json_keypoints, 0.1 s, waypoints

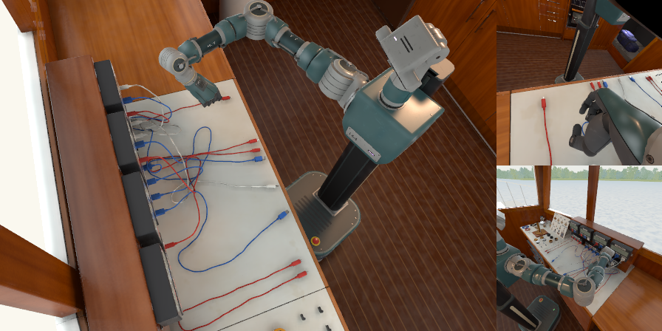R 334 -490 942, -15 -24 -96, -46 88 -15, 12, tips 17 28 107, 18 66 108, 6 44 75, -10 40 66, -22 39 60. Base. Camera 811 170 1985, -35 -30 -89, -76 65 8
{"arm": {"points": [351.7, -461.5, 1057.0, 341.2, -503.6, 944.0, 326.8, -475.9, 939.5], "thumb": [17.5, 28.2, 106.5], "index": [17.6, 65.8, 107.9], "middle": [6.3, 43.8, 74.6], "ring": [-9.7, 40.0, 65.9], "little": [-21.7, 39.4, 59.5]}, "base": [0.0, 0.0, 0.000]}

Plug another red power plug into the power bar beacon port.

{"arm": {"points": [337.9, -505.2, 1021.6, 289.7, -518.7, 911.4, 292.1, -486.9, 911.0], "thumb": [18.0, 27.6, 106.9], "index": [17.2, 66.4, 107.4], "middle": [6.3, 44.1, 74.2], "ring": [-9.7, 40.0, 65.7], "little": [-21.6, 39.4, 59.6]}}
